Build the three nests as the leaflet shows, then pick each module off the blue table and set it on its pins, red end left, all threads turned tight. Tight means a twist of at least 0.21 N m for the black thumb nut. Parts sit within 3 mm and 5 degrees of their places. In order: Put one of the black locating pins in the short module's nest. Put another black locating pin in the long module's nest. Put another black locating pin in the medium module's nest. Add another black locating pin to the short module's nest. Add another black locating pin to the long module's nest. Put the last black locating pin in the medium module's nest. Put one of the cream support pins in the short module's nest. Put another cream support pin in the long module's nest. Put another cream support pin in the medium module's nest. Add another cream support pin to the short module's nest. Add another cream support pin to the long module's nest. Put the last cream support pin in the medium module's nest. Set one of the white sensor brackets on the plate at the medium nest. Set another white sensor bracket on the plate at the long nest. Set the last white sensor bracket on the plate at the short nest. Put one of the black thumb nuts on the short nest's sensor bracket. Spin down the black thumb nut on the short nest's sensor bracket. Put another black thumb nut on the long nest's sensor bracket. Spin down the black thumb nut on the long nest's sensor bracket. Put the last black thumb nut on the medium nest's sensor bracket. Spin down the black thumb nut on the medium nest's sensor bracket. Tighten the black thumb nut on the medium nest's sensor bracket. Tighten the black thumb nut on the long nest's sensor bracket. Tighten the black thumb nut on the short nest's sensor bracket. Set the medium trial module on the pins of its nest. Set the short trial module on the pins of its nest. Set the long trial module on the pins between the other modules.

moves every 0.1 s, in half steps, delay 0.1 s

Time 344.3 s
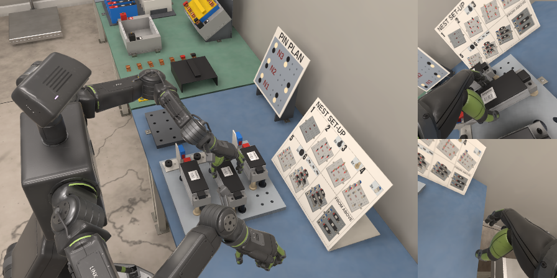C543 R534740401498600501600502507070t515504624i523590626m507589626r490540566l479539559e464699336 L517766500501600497406500466070t515496624i524411625m506410626r490460563l478460557e452720558

L458420486r500500502l501500501
L449416483l501500501
L447420481e507454495
L453430482l500500501
L464446487
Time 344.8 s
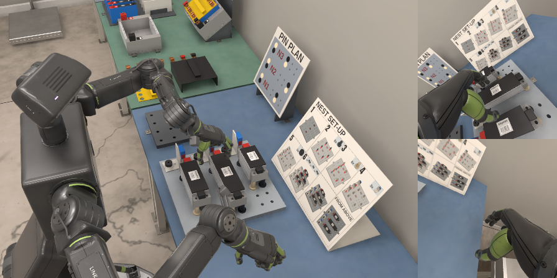C543 R534740401498600502600502507070t515504624i523590626m507589626r490540566l479539559e464700336 L506745496502600497406501466070t515496624i524411625m506410626r490460566l479460559e452710559

L475462491
L486482498
hold
hold
hold
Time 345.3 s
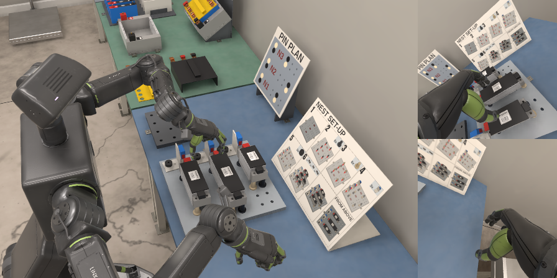C543 R534740401498600502600502507070t515504624i523590626m507589626r490540566l479539559e465700336 L501739494502600497406500466070t515496624i524411625m506410626r490460566l478460559e453705558

hold
hold
hold
hold
hold
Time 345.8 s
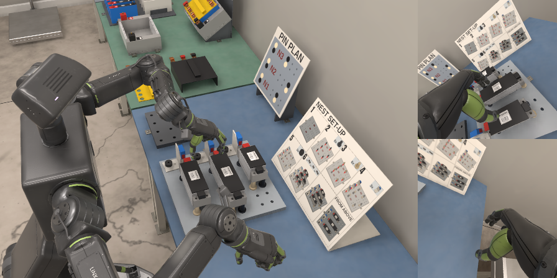C543 R534740401498600501600502507070t515504624i523590626m507589626r490540566l479539559e465700336 L501739494502600497406500466070t515496624i524411625m506410626r490460566l478460559e453705558

done
